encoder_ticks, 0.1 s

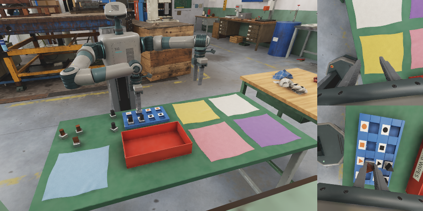R joints 84 29 -83 107 -94 95 2, 566 -96 83, 0 0 -100, 97 -24 0, 21. L joints 94 48 -82 95 94 -101 -56, 632 312 187, 0 0 -100, 97 -24 0, 63. Torso joints 637. Base. Camera 1463 -444 653, -76 41 -51, 49 87 -3
3005,2376,1102,3270,978,3133,2069,21,3123,2591,1119,3129,3117,900,1408,63,637,0,0,2048

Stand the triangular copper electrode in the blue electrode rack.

2995,2376,1096,3269,967,3127,2068,0,3122,2592,1119,3129,3117,900,1408,63,637,0,0,2048
